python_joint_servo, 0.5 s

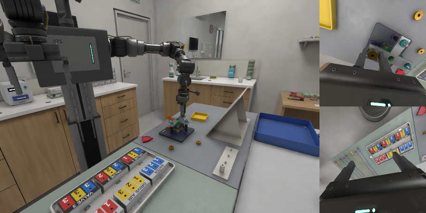R joints 139 12 -134 117 -43 31 -172, 459 -140 387, 0 0 -100, 0 100 0, 110. L joints 86 73 -112 105 -65 -8 -31, 392 511 113, 0 0 -100, 47 -88 0, 34. Torso joints 882. Camera 1003 -117 465, -76 55 -33, 60 80 -3
right.servo_j([2.433, 0.215, -2.334, 2.035, -0.746, 0.541, -2.996])
right.gripper.move(0.110)
left.servo_j([1.494, 1.270, -1.950, 1.834, -1.140, -0.136, -0.539])
left.gripper.move(0.034)
torso.move(0.882)

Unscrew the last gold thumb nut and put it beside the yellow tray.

right.servo_j([2.442, 0.217, -2.332, 2.033, -0.748, 0.552, -2.998])
left.servo_j([1.608, 1.261, -2.090, 1.852, -1.103, -0.119, -1.734])
torso.move(0.878)
